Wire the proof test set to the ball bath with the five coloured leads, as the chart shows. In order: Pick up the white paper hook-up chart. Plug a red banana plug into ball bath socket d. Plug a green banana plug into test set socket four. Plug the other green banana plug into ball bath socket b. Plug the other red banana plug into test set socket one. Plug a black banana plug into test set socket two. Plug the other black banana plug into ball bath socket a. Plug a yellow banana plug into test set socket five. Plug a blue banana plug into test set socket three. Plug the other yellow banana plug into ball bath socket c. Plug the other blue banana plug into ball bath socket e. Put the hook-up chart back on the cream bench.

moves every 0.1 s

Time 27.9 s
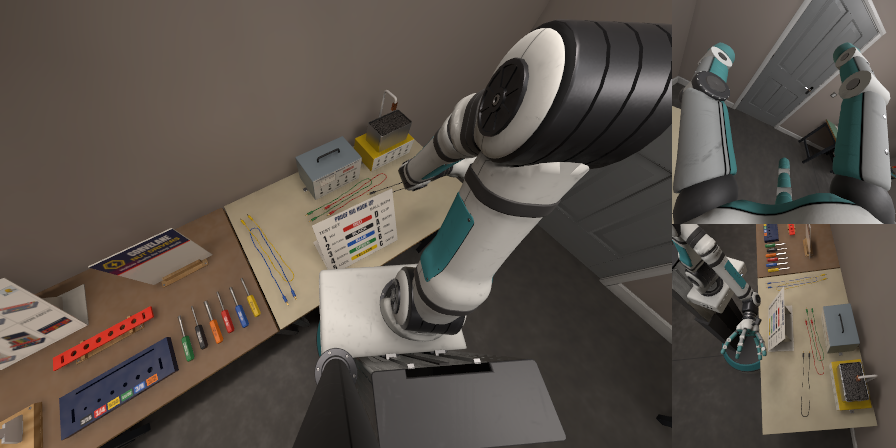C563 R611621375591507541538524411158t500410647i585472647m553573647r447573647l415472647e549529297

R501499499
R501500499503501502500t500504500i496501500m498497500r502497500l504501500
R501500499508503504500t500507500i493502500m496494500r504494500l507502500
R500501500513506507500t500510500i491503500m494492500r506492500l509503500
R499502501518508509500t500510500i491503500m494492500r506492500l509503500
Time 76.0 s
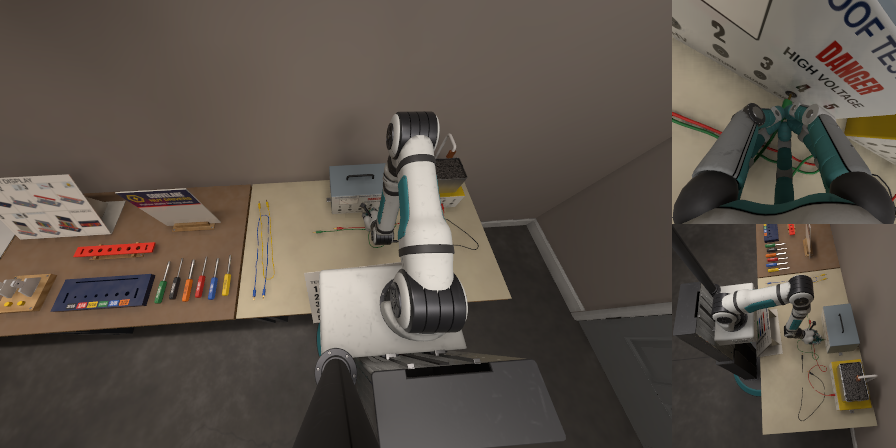C563 R545733385499568573596522481007t500489647i512496648m507509647r494510647l489496647e545590356

R500499507
R500498509r502482491
R500498509l512514490
R500498511
R500498512
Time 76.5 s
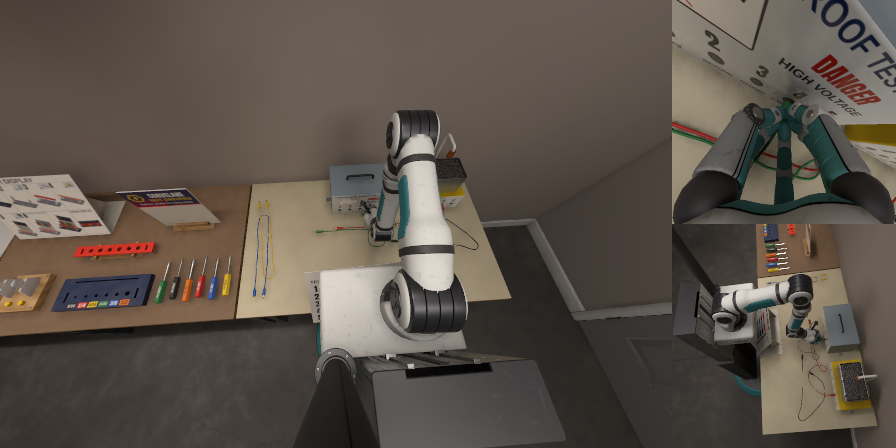C563 R544733388499569573596522481008t500489647i512496648m507510647r493510647l488497647e545589356

R500497513r502481490l514512490
R500497513l515512489
R501498510r503480489
R500499510
Rr504480488l517512488
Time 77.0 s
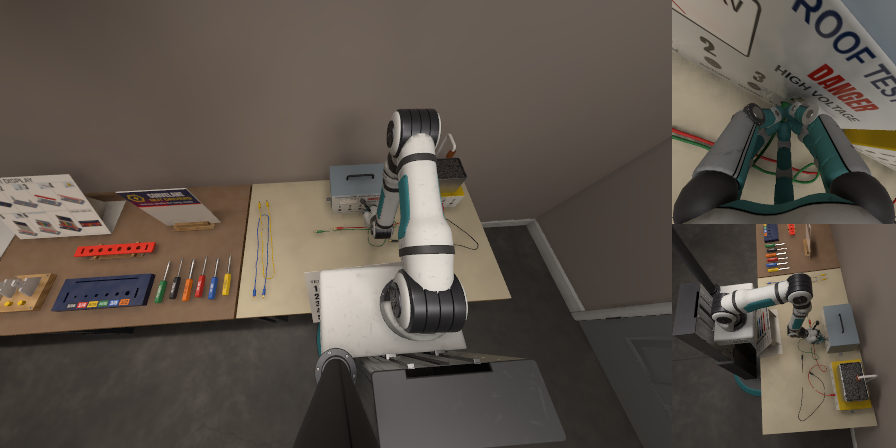C563 R544733390499570572596522480008t500489647i512496648m507510647r493511648l487498648e545588356

Rr504479488l517511488
R499500510r504479487
R500500510l518511487
R500500509r504478487
R501500505r504478487l518511487
R501500501l519511487
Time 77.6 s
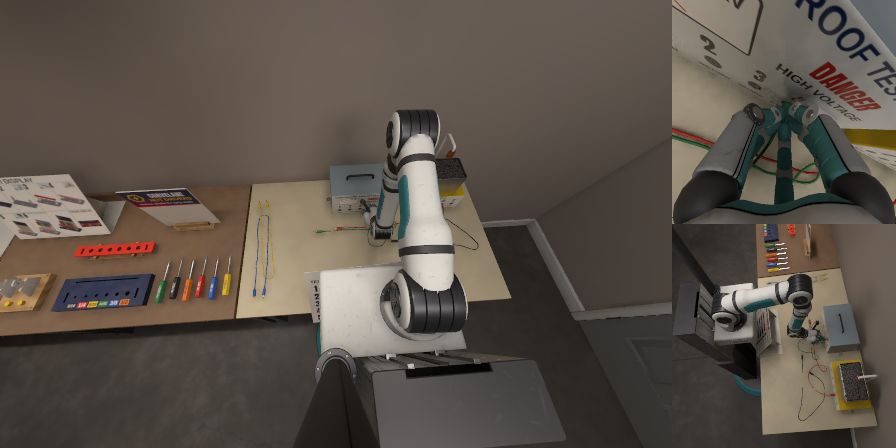C563 R544733389499569572596522480008t500489647i512496648m507510647r493510647l488497647e545589356

R501500498r504478487
R501500496r503478487
Rr503478487l518512487
hold
Rr502478487
Rl517513487
hold
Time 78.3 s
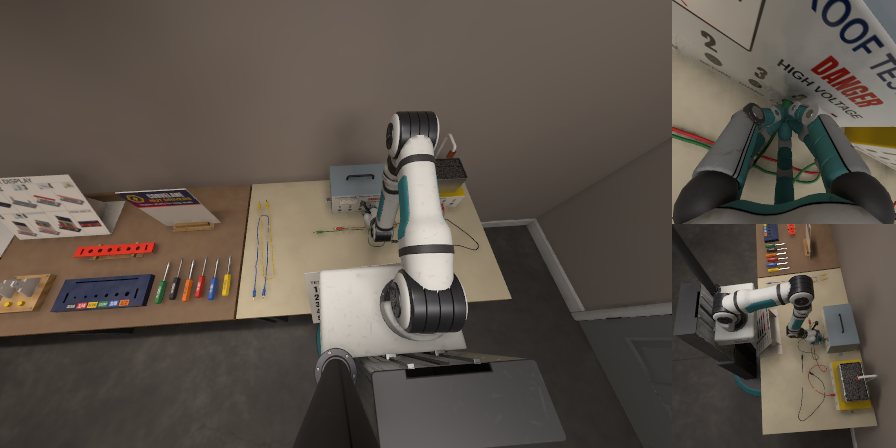C563 R544734388499568573596522481007t500488647i512496648m508509648r495509646l490495647e545590355

Rr501478487l517514487
Rt500500499i500500499m499500499r500479487l515513487
Rt500496499i503499499m501503499r497483488l511512488
Rt500493499i506498499m503506499r494486488l506511488
Rt500493500i507498500m504507500r492489490l503511490
Ri506498500m503505500r491490491l502511491
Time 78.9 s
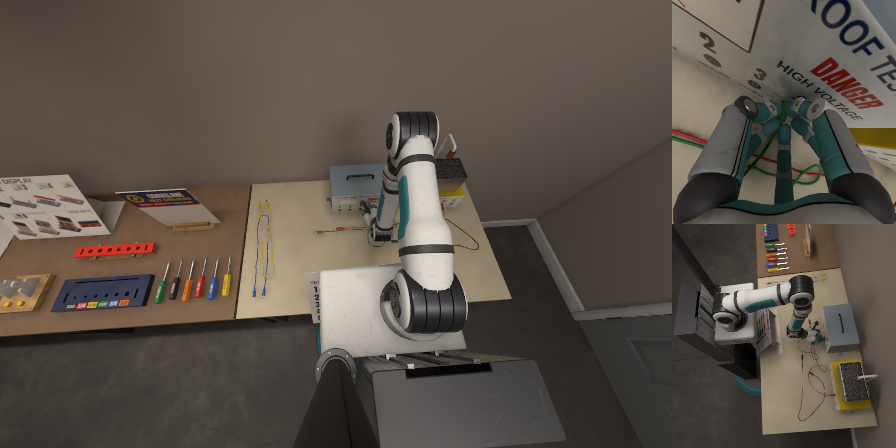C563 R544734388499568573596523481018t500481647i517494647m511515647r492510643l488495643e545590355

Rr491490493l502511493
R500497494t500499500r492491495l502510494
R500490491499498501500r494492497l502510496
R499483486499495501500r495493498l501509497
R495477481499489500500r495493499l500504500
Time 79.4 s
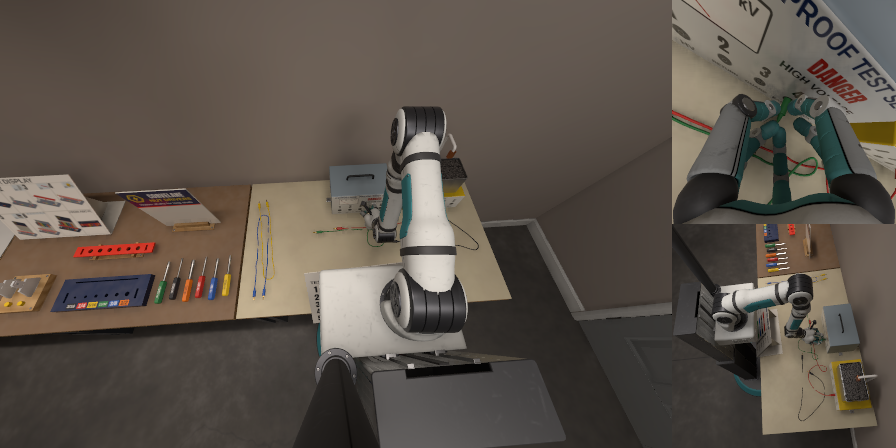C563 R544729384494568573596523486023t500480647i520493647m512516647r485510641l485498642e547586354

R490476481499484500500r501503504l497498504
R483482483499478500500r503506504l497496504
R476489486499473500500r504506503l498497503
R473494489499471500500r503504502
R473498491499470500500
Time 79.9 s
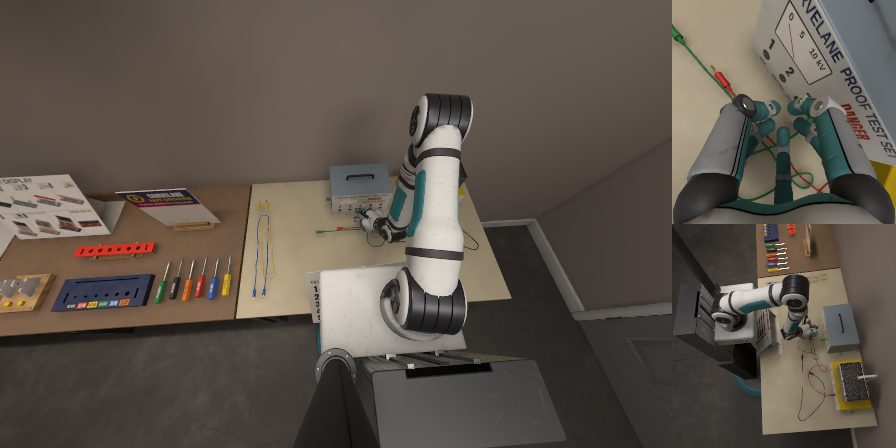C563 R532722377467570563594522525025t500479647i520493647m512517647r487516646l481494647e554577350

R473501493499469500500
R473503494498470499500
R472503495499470499500
R471503494499470499500
R471505494499470499500
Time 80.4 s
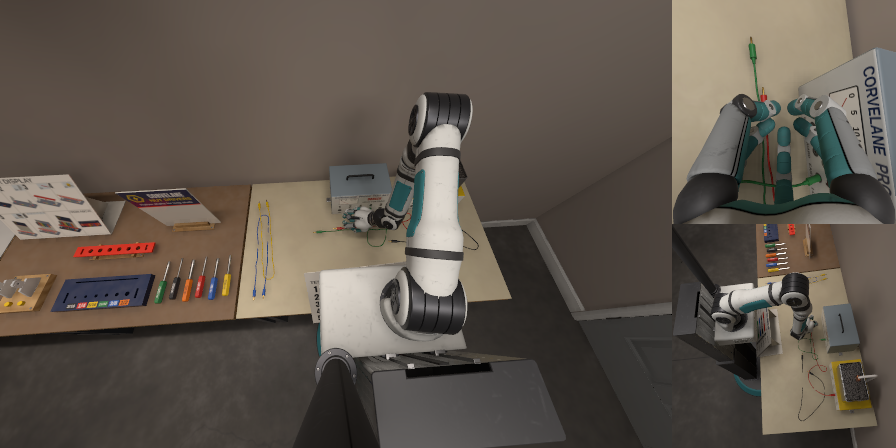C563 R514724372438572531563521575025t500479647i520493647m512517647r488516647l481494647e554577350

R471506494499470499500
R472508494499473499500
R474509495500476499500
R477512495500480499500
R481513496500485499500
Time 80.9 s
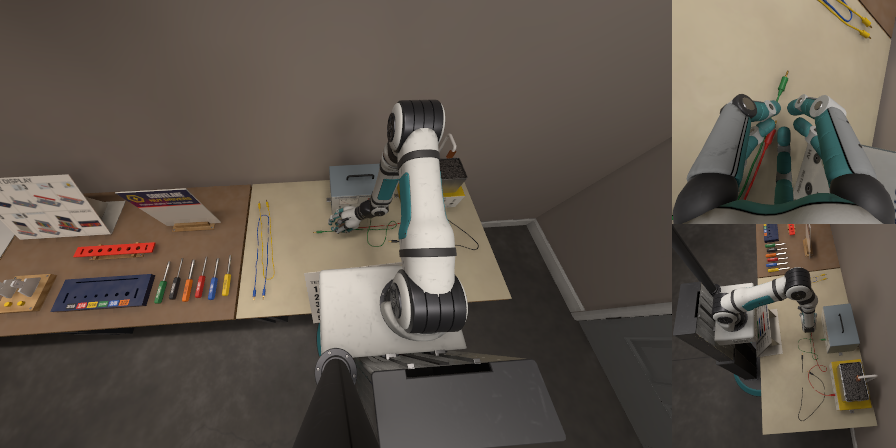C563 R500730369433574501524521595025t500479647i520493647m512517647r488516647l481494647e544582352

R486512497500490500500
R490510498500493500500
R495506498
R498502499500499500500
hold
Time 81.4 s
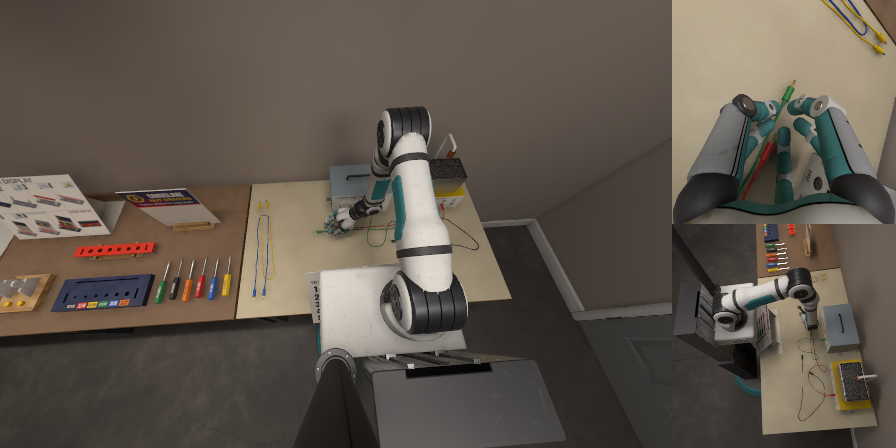C563 R495734368433574495515521597025t500479647i520493647m512517647r488516647l481494647e539587354

R501500499
hold
hold
R492502499
R483506499500499500500
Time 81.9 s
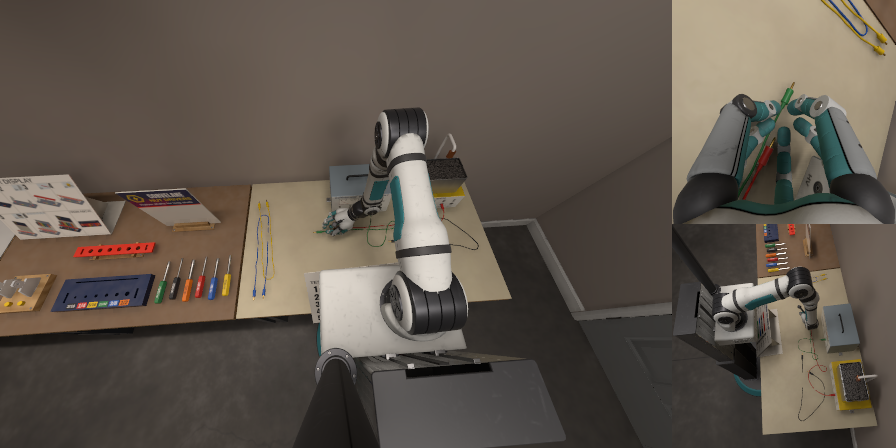C563 R493735368433574494515521597025t500479647i520493647m512517647r488516647l481494647e538588354

R479510499
R481512499
R487511498
R493509499
R497507499
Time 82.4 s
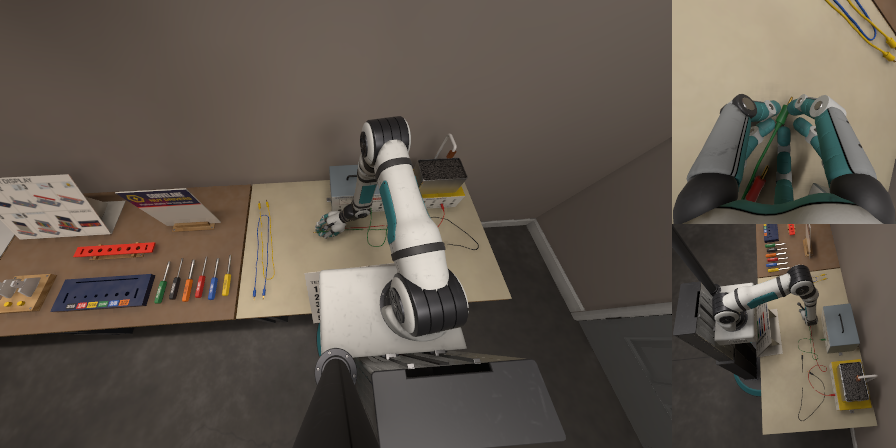C563 R485741367433574494515521597025t500479647i520493647m512517647r488516647l481494647e531594355

R499504500
hold
Rl498500500
Rr498502501
Rl497500501
Rr497503501
hold
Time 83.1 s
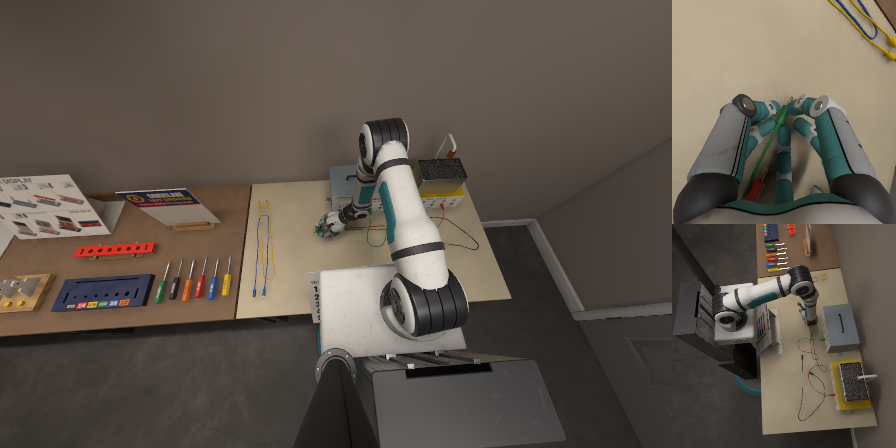C563 R485742368433574494515521597024t500479647i520493647m512517647r489515646l482493646e530595355

Rl496500502
Rt500503500i498501500m498498500r499500501l499501501
Rt500505500i494502500m496495500r502496501l503502501
Rt500505500i491503500m497496500r504493501l507503501
Rt500505500i495502500m497495500r502497501l504502501
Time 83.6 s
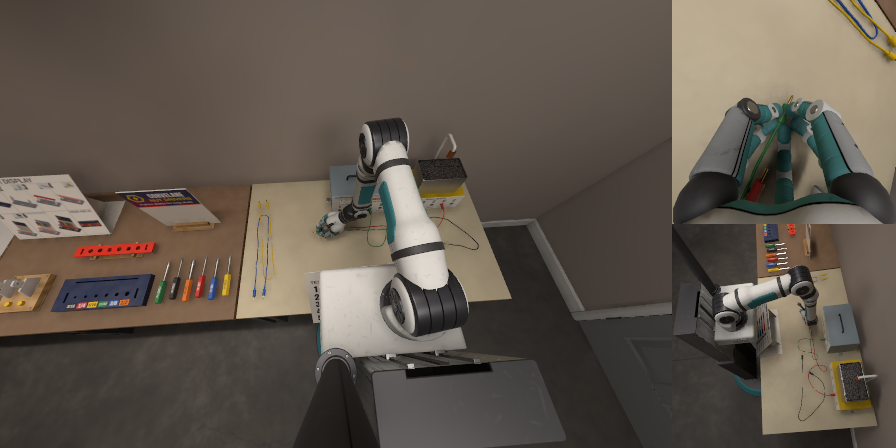C563 R485742368433574494515521597015t500484647i514495647m509513647r492513647l485494647e530595355

Rt500505500i495502500m497495500r499501500l499500500
Rt500501499i497501498m499498498r501496498l503502498
Rt500505498i492503496m495494496r505491496l509504496
Rt500505497i491503495m495494495r506489495l511505495
hold
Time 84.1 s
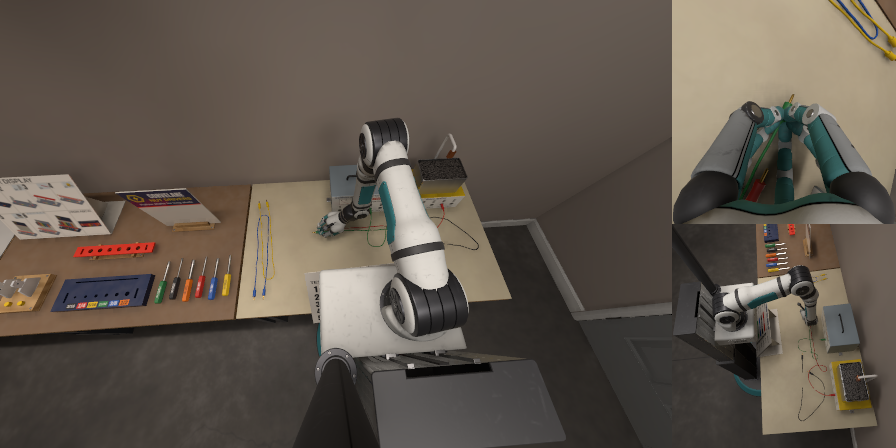C563 R485742368433574494515521597007t500489646i509497646m506509645r494511647l489494646e530595355

Rm497495497
hold
hold
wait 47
R501496499
R501492499
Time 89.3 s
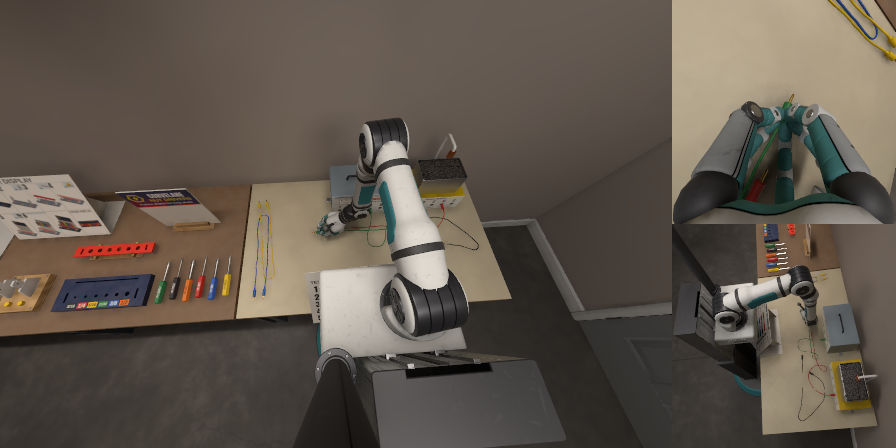C563 R485741367433574494515521597007t500489646i509497646m506509645r494511646l489494646e530594355

R501487499
R501482499
R501479499
R500479500
R501485499500499500500
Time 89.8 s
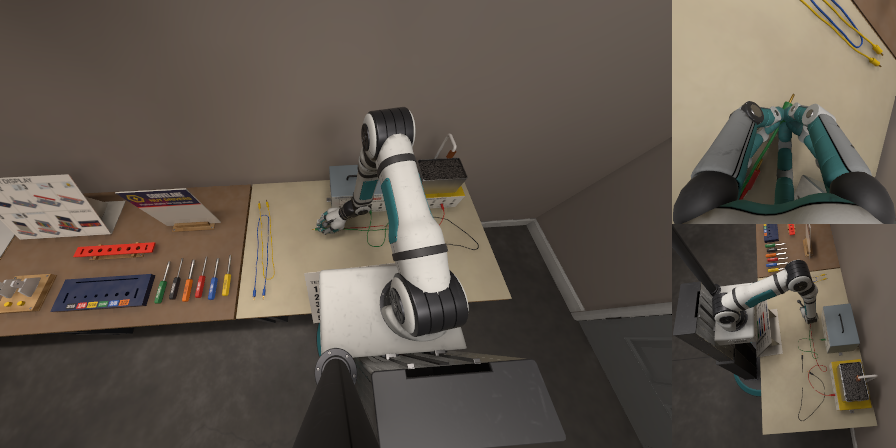C563 R485732368433574494515521597007t500489646i509497646m506509645r494511646l489494646e531586352

R501491499
hold
hold
hold
R502495499500506500500
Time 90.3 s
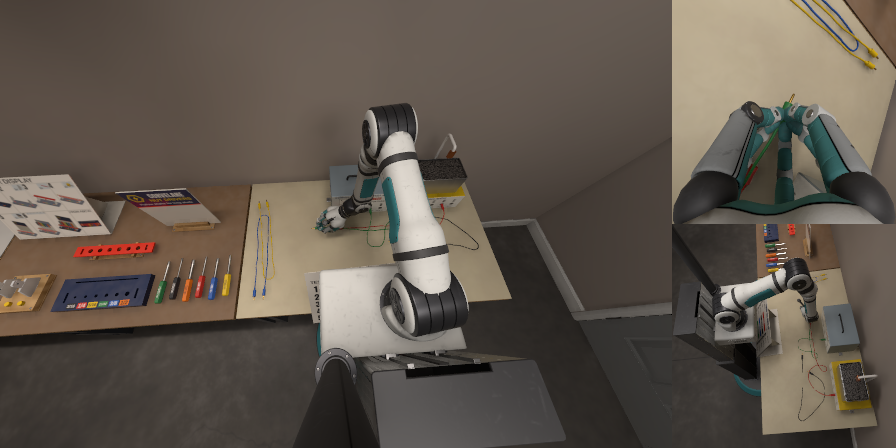C563 R485730368433574494514521597007t500489646i509497646m506509645r494511646l489494646e531584352

R504492499500512500500
R510490499500517501500
R516489500500521501500
R525490500501525500500
R533492501501527500500
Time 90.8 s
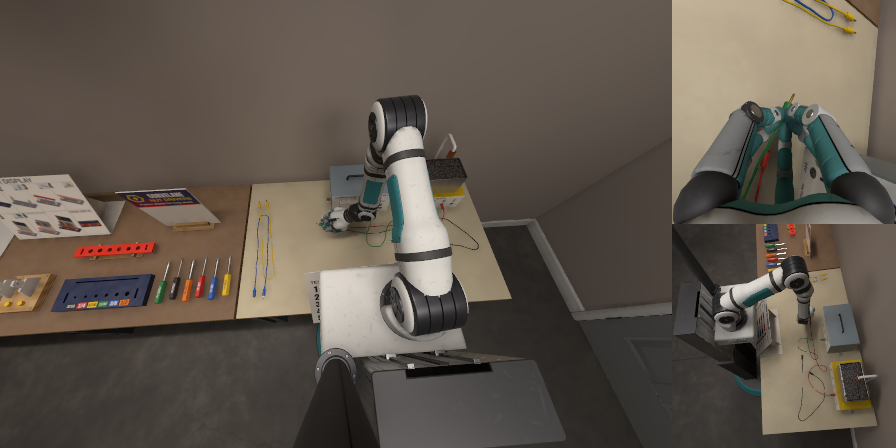C563 R492726369435574517546521586007t500489646i509497646m506509645r494511646l489494646e534578350

R539495501500527500500
R543497502500527500500
R546498502500525500500
R549499501501524500500
R551500501501522500500
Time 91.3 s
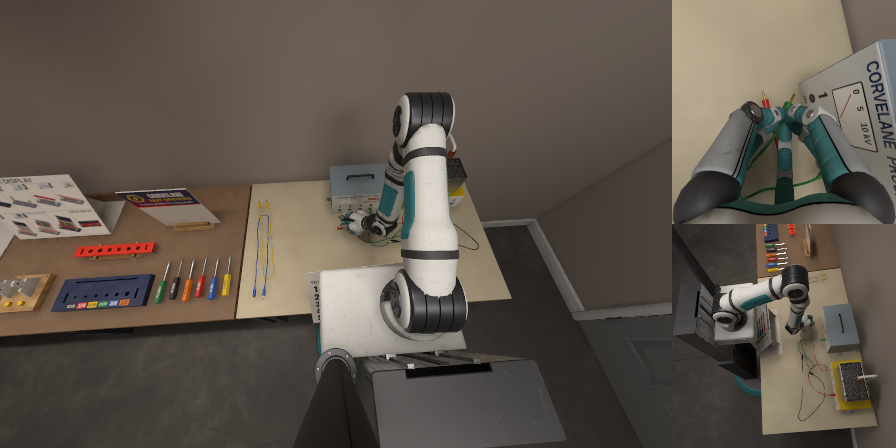C563 R516724371451574546582521554007t500489646i509497646m506509645r494511646l489494646e547577350

R551500502500521500500
R553501502501520500500
R554502501501518500500
R554502502500517500500
R555503503500516500500
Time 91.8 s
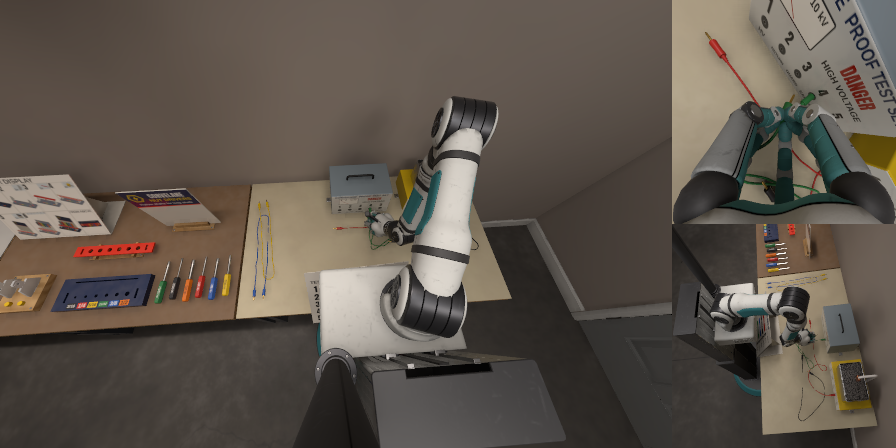C563 R546725373470573561595522521007t500489646i509497646m506509645r494511646l489494646e568579348

R556504503501515500500
R556504502501514500500
R556504503500512500500
R556504504500511500500
R556506505500510499500
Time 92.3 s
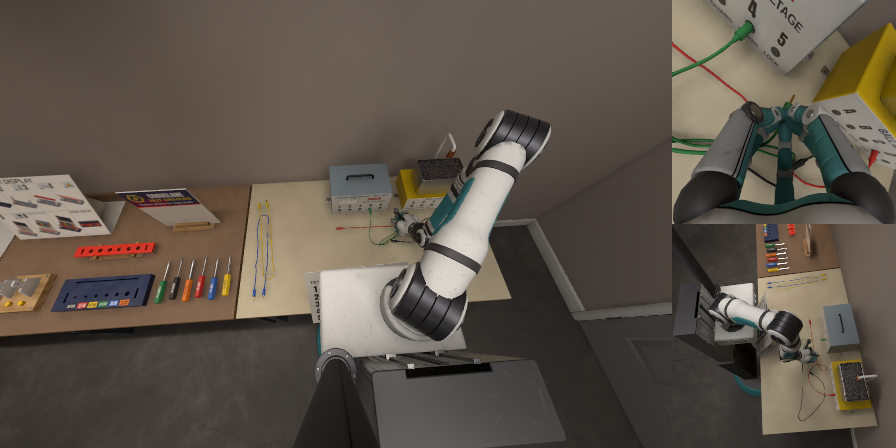C563 R577728376485573567597522497007t500489646i509497646m506509645r494511646l489494646e590581340

R555507506500509499500
R551507508500508500500
R546507510501506500500
R537507512501504499500
R528506513500503499500
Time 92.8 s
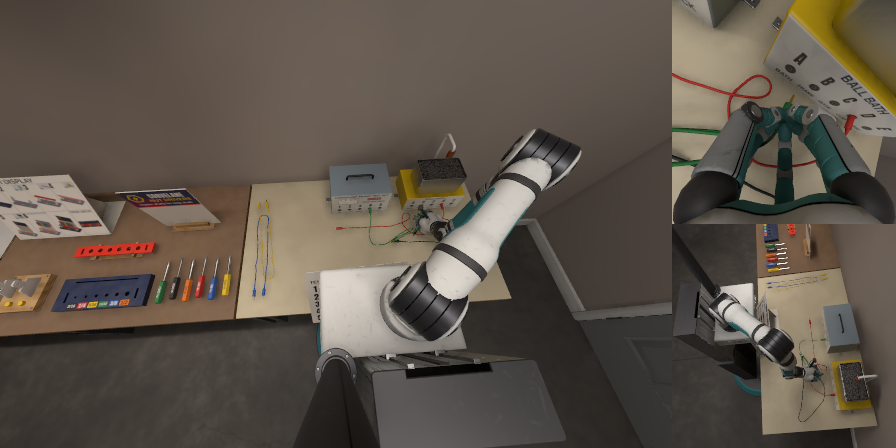C563 R604733381494572569596522485007t500489646i509497646m506509645r494511646l489494646e603586333

R518505514
R509504513500501500500
R503502508
R500499504
hold
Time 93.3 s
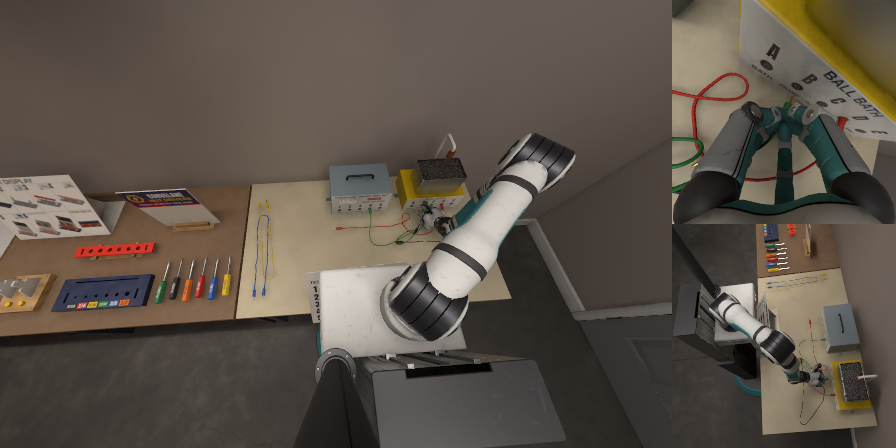C563 R609735387496572569596522483007t500489646i509497646m506509645r494511646l489494646e603589334

hold
R499499500
hold
hold
R500499499
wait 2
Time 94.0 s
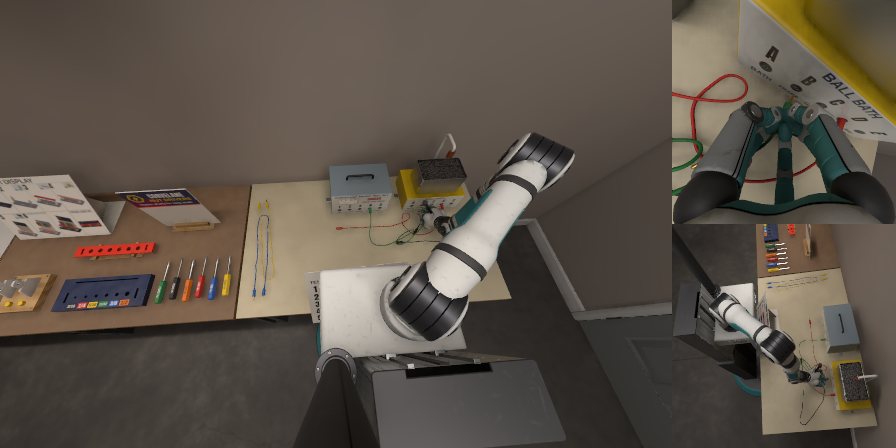C563 R609735388496572569596522483007t500489646i509497646m506509645r494511646l489494646e603589334

R499499499
R498499499
hold
hold
hold
R499498500502499500500
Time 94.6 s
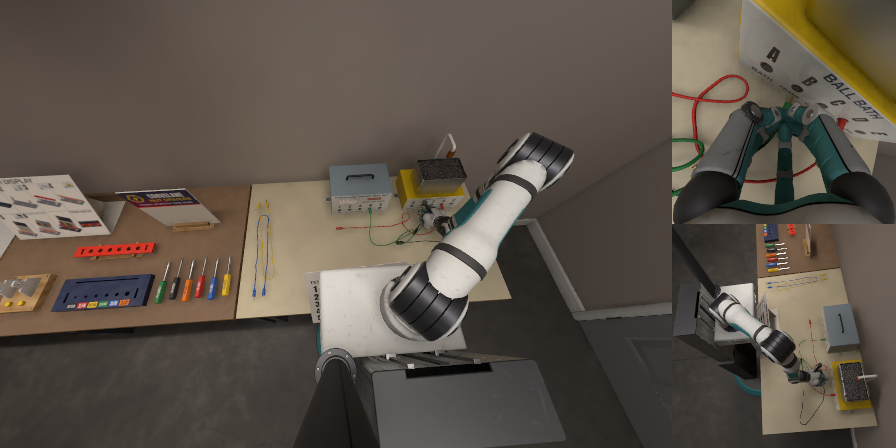C563 R609735388496572569596522483007t500489646i509497646m506509645r494511646l489494646e603589334

R499497502503499500500
R499498503502499500500
R499498503502499500500
R499498502
R499499501
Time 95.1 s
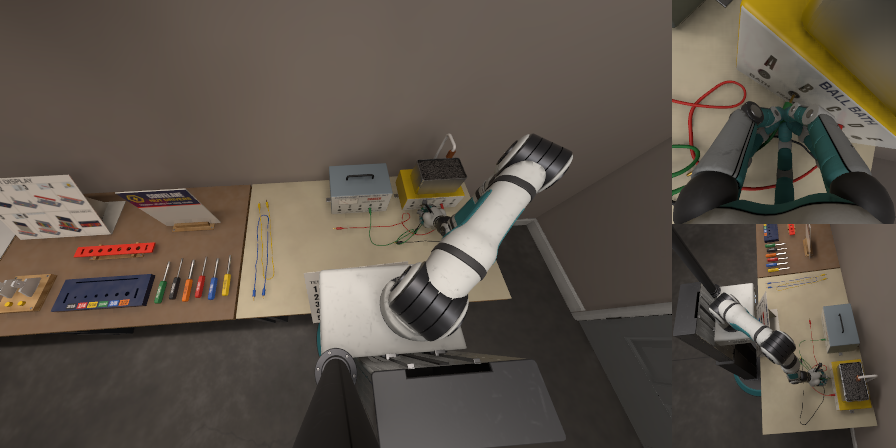C563 R608734389494569572596523486007t500489646i509497646m506509645r494511646l489494646e603589334

R500501501
R500502501
R500500501
R499498502
hold
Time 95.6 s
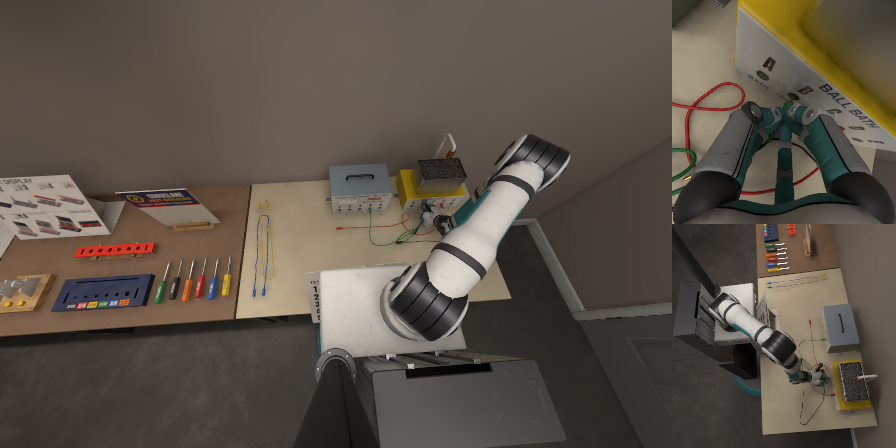C563 R608734391494569572596523486007t500489646i509497646m506509645r494511646l489494646e603590335

hold
hold
R499499502
R499498505500499500500
R499498507
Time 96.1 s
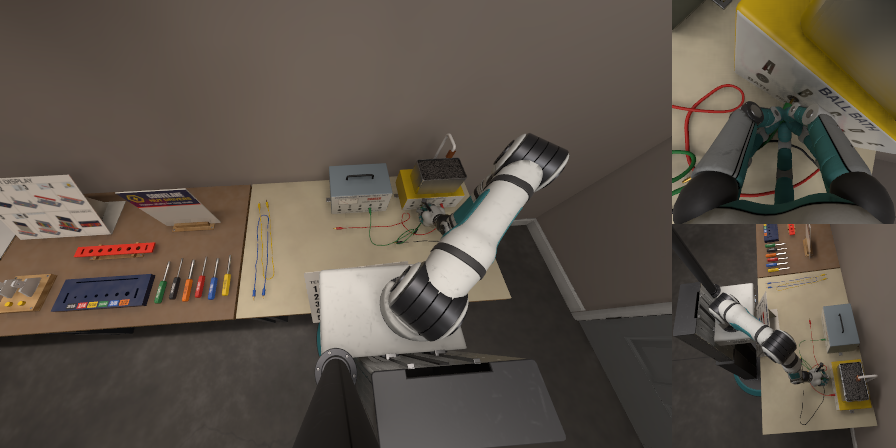C563 R608734392494570571596523486007t500489646i509497646m506509645r493511647l489494646e602590335

R500497509
R499498509
R499497510
R499497512
R500497513
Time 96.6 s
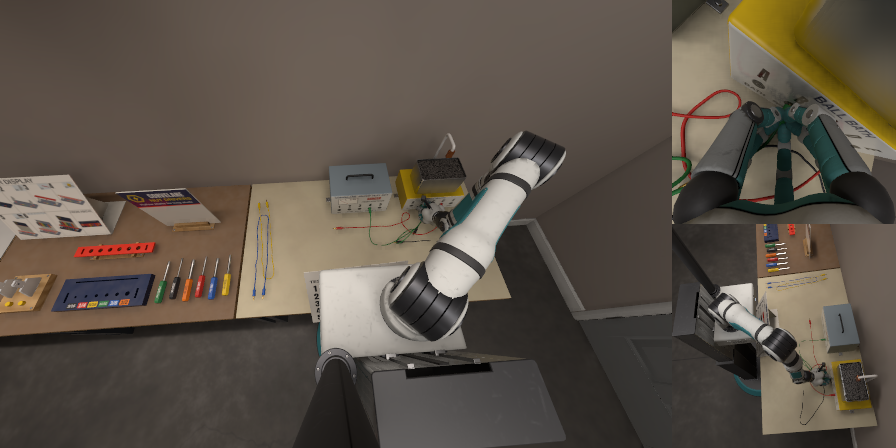C563 R608733395494570571596523486008t500489645i509497645m505509645r492512647l487495647e600589337

R500498513
R499498511
R499499511
hold
R499500510
Rr507489494
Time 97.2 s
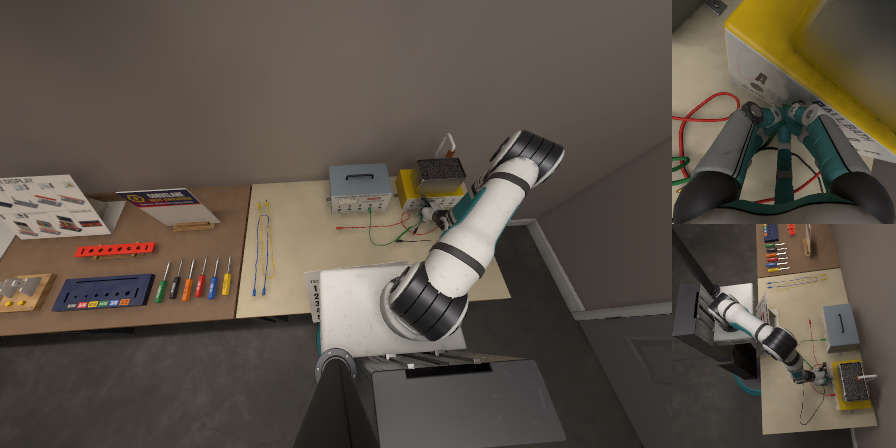C562 R608734396494571570596523486009t500489645i509497645m505509645r491513648l486496647e600589337

R499500510
R499501510
R500501505
R500501501
R499501498
R499500497
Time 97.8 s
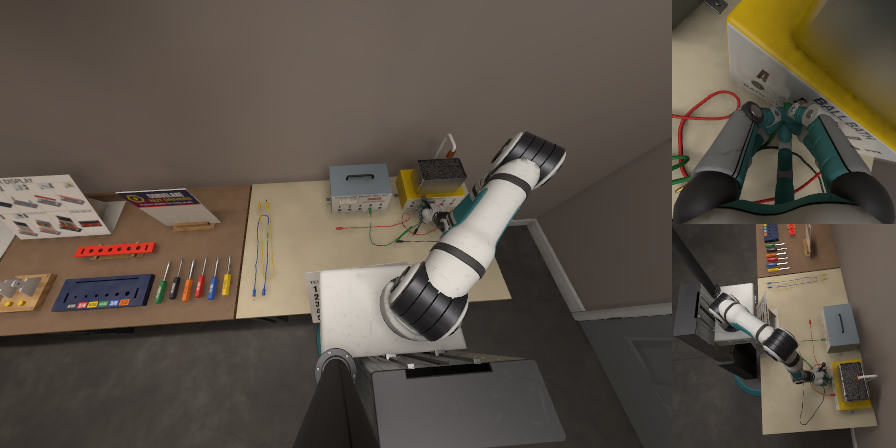C563 R608734394494570571596522486007t500489645i509497645m505509645r494512647l489495646e601590336

R499500498
R499500498
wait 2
Ri494502497r504491495l507504496
Rt500500499i498501498m499499498r501494496l503503497
Rt500494501i505498500m503504501r497500499l496500500
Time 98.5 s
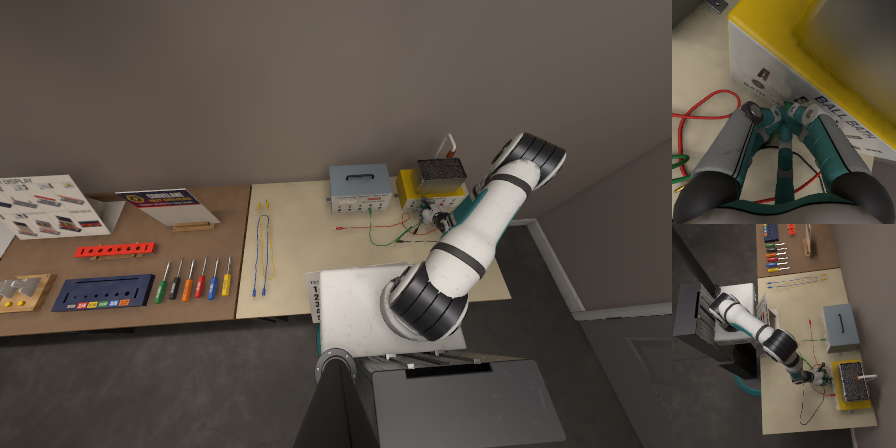C563 R608734394494569572596523486008t500489645i509497646m506509645r494512647l489495646e601590336

Rt500491502i510497501m506508502r494504500l492499501
Rt500492501r494504500l491499501
Rr494504500
Rr496503500l497499500
Rr499501500
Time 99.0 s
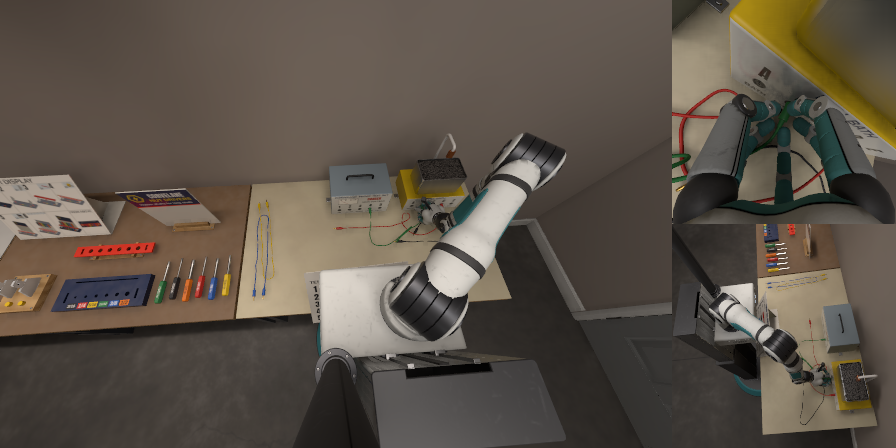C563 R608734393494570572596523486025t500480646i519494647m512516647r488517646l480494647e601590336

R499497499
R499490494500498500500
R497482488500495500500
R490478484500490500500
R479477482499485500500
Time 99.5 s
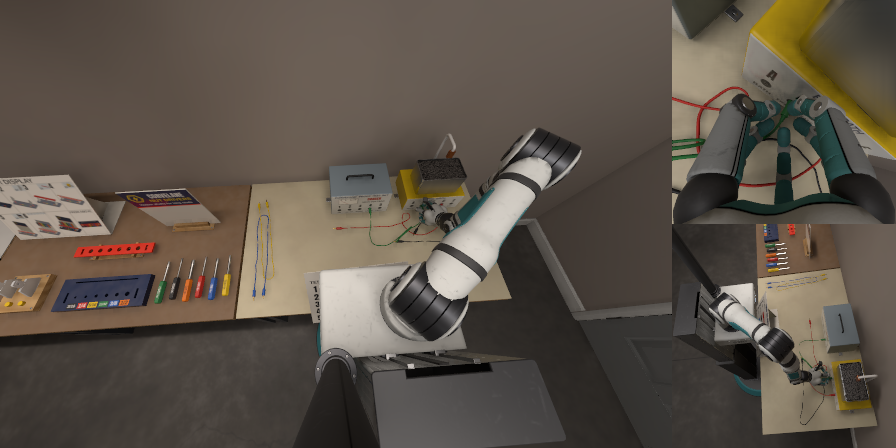C563 R606728389488570571597522494025t500479646i519494647m512516647r487517646l480493647e602584332

R468482483499480500500
R459488485499476500500
R453494489499475499500
R452498491499475499500
R451500493499474500500
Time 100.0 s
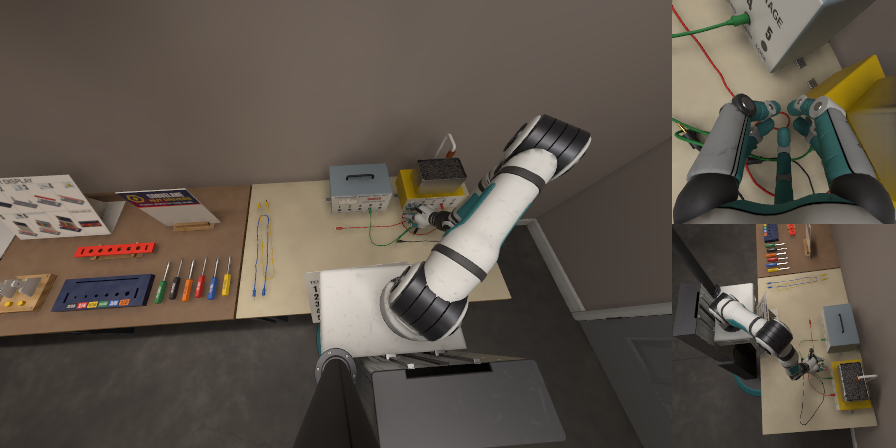C563 R583722382461572558591521535025t500479646i519494647m512517647r488517646l480493647e597577333

R451501493499474500500
R451502494499474499500
R451502494499474499500
R451503494499475499500
R451503494499475499500
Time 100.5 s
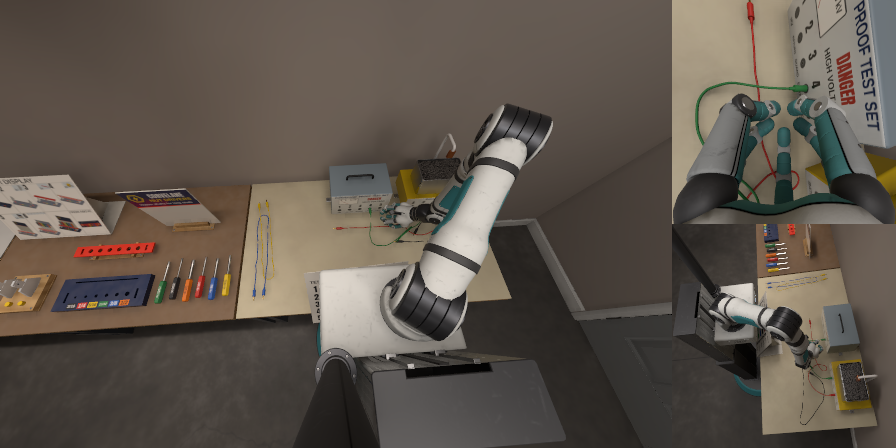C563 R556724378440574532565520573025t500479646i519494647m512517647r488517646l480493647e585578341

R451504494499475500500
R452506494500476500500
R455507494500478499500
R460509494500480499500
R467511495500483499500
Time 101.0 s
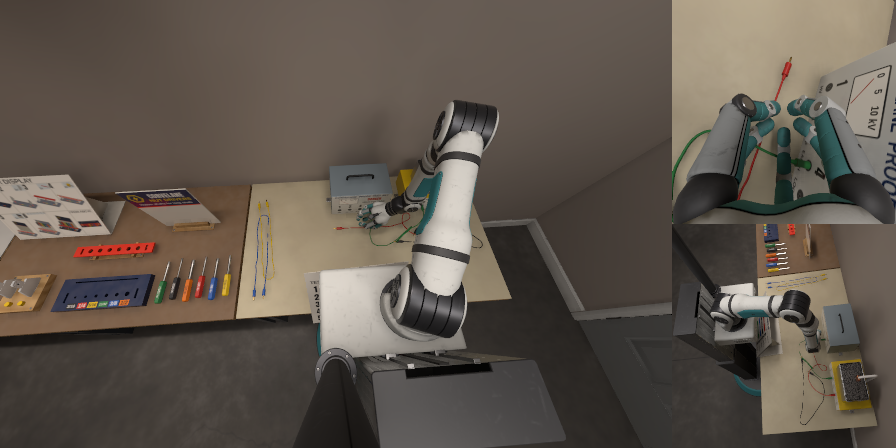C563 R532727374434575506531520593025t500479646i519494647m512517647r488517646l480493647e567582350

R474512495500487500500
R481511496500491500500
R488510497500494500500
R494506499500497500500
R498503499500498500500
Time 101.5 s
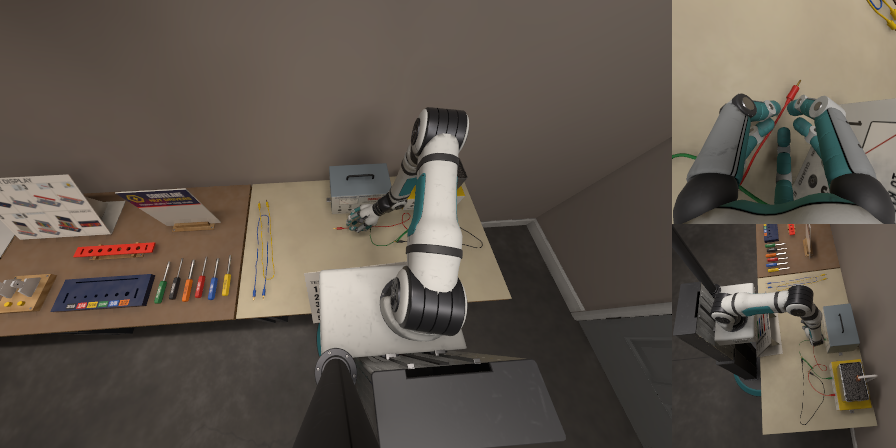C563 R521734372435576492512521597025t500479646i519494647m512517647r488517646l480493647e559587354

R500501499
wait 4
R501499500
hold
hold
R501499499
hold
hold
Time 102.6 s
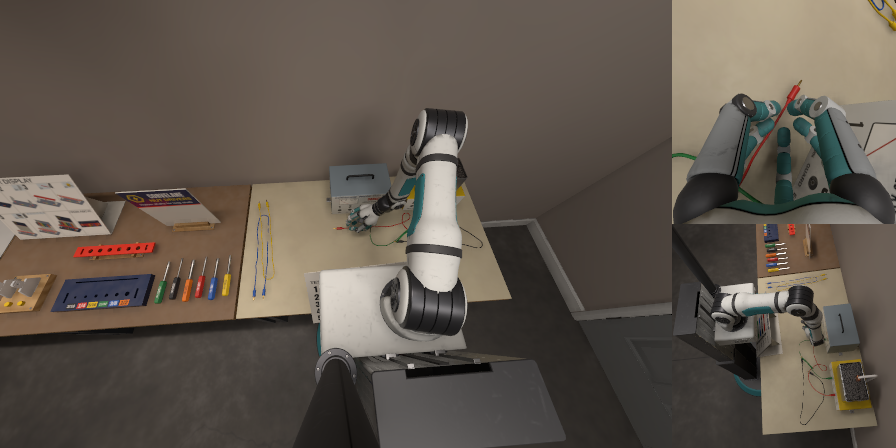C563 R521734372435576491511521597025t500479646i519494647m512517647r488517646l480493647e559588354

R490502499500502500500
R480506500501504500500
R476510500501505500500
R478511499500504500500
R485511499500503500500
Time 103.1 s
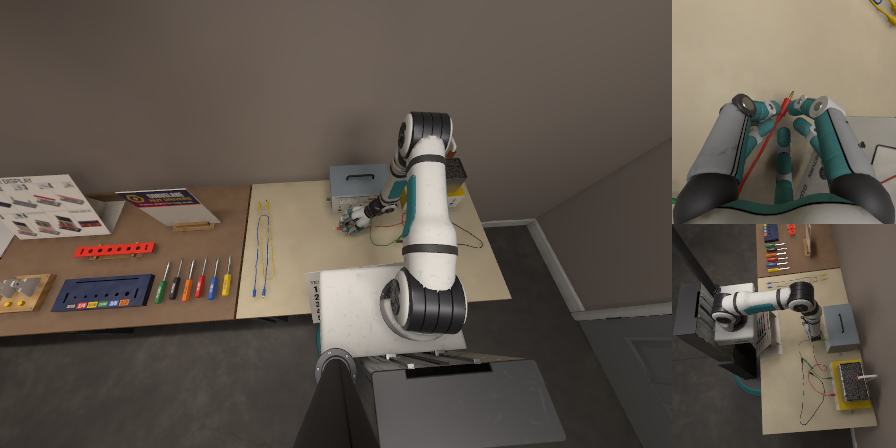C563 R511739372435576496517520596025t500479646i519494647m512517647r488517646l480493647e552591355

R492509499
R497506499
R499504500
hold
Rr499501501l499501501
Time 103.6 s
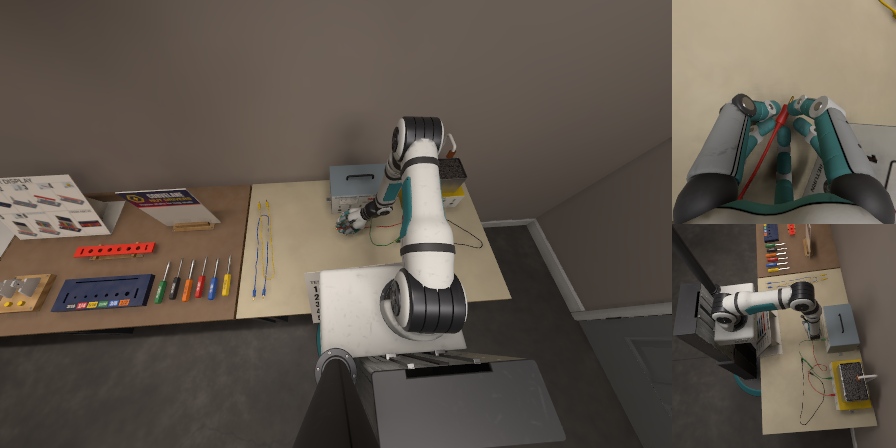C563 R509742373435576497518520596024t500479646i519494647m512517647r489516645l482493646e549594356

Rl498502501
Rr498502502l497502501
hold
hold
Ri499500500m499499500r498502502
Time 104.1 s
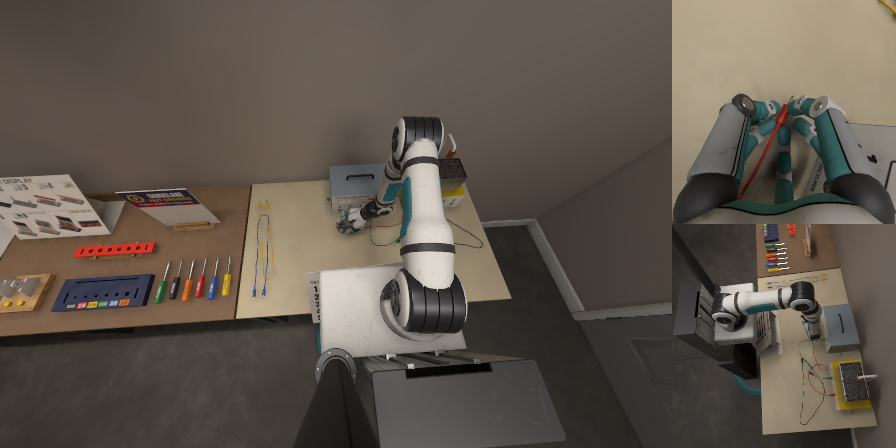C563 R509742373435576497518520596024t500479646i519494647m512517647r489515646l482493646e549594356

Rt500504500i496501500m497496500r501498501l502502501
Rt500507500i495502500m497495500r502497501l505503501
Rt500508501i495502500m497495500r502496501l503502501
Rt500505500i495502499m496495499r499500500l500501500
R500500498t500500499i498500499m498498499r500498499l502502499
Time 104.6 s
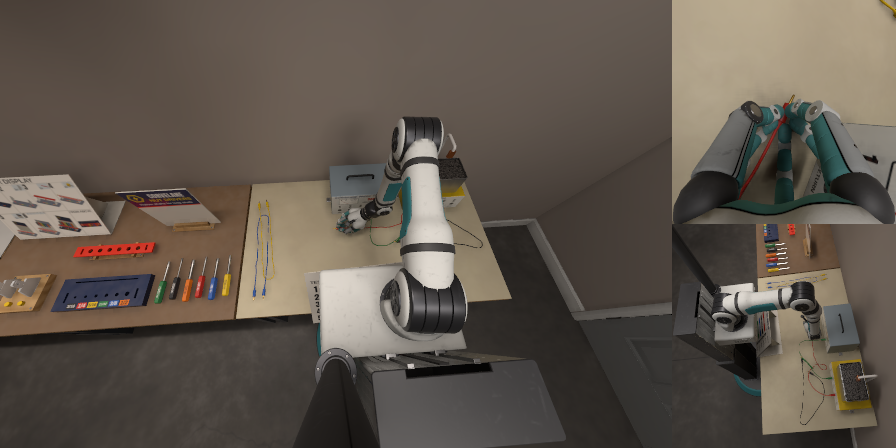C563 R509742373435576497518520596013t500486647i515495647m509512647r492513647l486494647e549594356

Rt500502498i495502497m496495497r503494497l506503497
Rt500503497i494502496m496495496r504492496l508504496
Rt500504498i494502497m496495496l508504496
Rm497496497r503493496
hold
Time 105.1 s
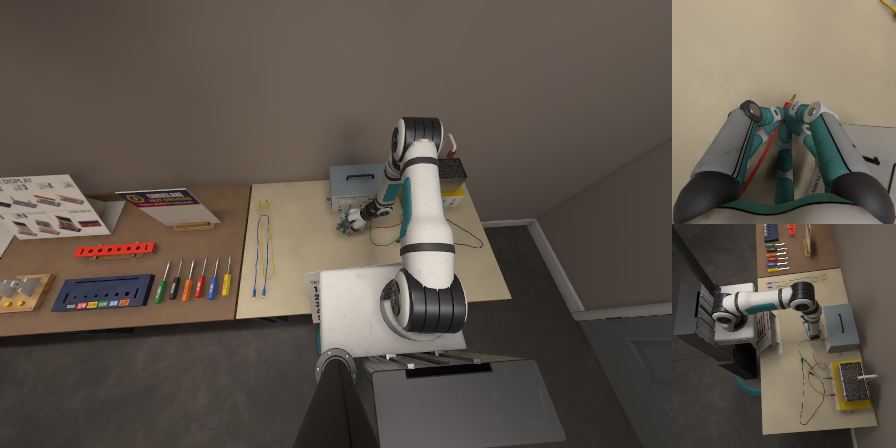C563 R509742372435576497518520596007t500488645i511496645m506508645r494512646l489494646e549595356

hold
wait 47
R500497499
R500495499
R501490499
R501483500
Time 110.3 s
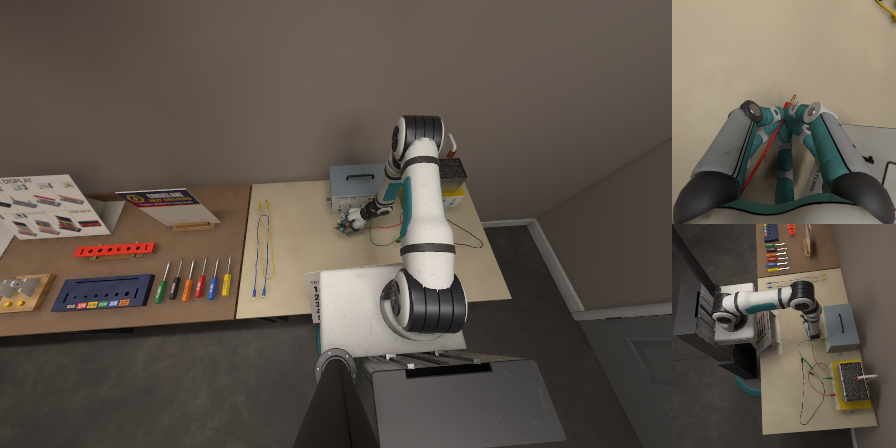C563 R509740372435576497518520596007t500488645i510496645m506508645r494512646l489494646e549592356

R501479500
R500479499
R500483499
R501489499
R501494499
